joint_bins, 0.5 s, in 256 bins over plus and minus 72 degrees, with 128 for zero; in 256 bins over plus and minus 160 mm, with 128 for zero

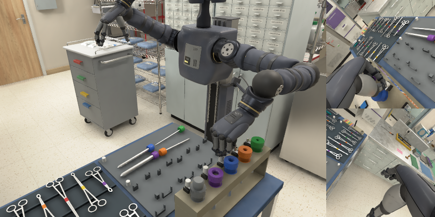R joints 121 14 -79 81 82 -98 67, 540 6 394, 0 0 -100, 100 0 0, 96, tips 15 -12 123, 21 106 124, 4 106 125, -13 107 122, -28 104 102. L joints 32 88 -20 83 100 -66 -20, 494 570 165, 1 0 -100, -98 22 -1, 0, tips 15 -40 124, 17 -51 125, 7 -44 71, -10 -40 63, -21 -39 57. Torso joints 653. Base. Camera 924 927 590, -49 -74 -46, -83 56 -3

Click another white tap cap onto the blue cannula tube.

128 127 128 126 128 128 127 255 128 128 128 128 128 128 128 128 128 128 128 128 128 128 128 125 128 126 127 130 132 126 0 128 123 126 129 133 126 128 128 125 128 126 125 128 127 126 128 128 128 128
